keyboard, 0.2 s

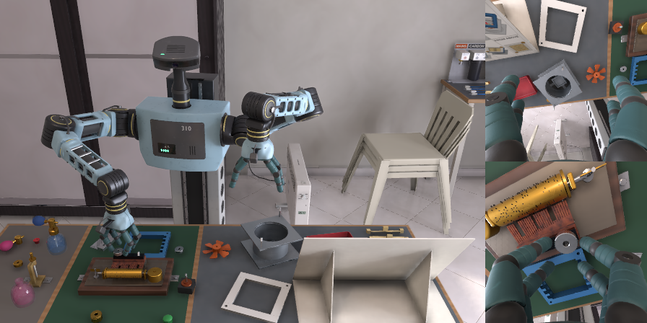R -364 852 1123, 0 100 0, -93 0 37, 33, tips 19 -25 131, 19 25 131, -19 24 131, -19 -24 131. L 41 611 1093, 0 100 0, -99 0 17, 112, tips 19 66 131, 19 -66 131, -19 -66 131, -19 66 131. Base. Camera 1733, 0 45 89, 100 0 0

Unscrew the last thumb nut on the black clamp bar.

R> d6 s6 e25 x1
